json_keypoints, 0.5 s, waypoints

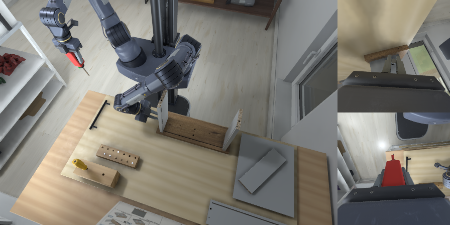R 320 -302 292, 0 0 -100, 0 100 0, 42. L 383 133 53, -25 71 -66, -93 1 36, 12. Base. Camera 861 362 988, -48 -17 -86, -31 95 -2
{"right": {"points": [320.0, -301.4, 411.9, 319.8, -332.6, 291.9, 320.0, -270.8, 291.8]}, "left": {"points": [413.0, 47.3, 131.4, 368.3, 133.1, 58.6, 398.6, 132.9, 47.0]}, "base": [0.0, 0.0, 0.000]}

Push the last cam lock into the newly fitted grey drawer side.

{"right": {"points": [320.0, -301.4, 412.9, 319.9, -327.6, 293.0, 320.0, -275.7, 292.9]}, "left": {"points": [412.8, 53.6, 130.8, 373.9, 139.3, 55.7, 392.6, 139.2, 48.6]}}
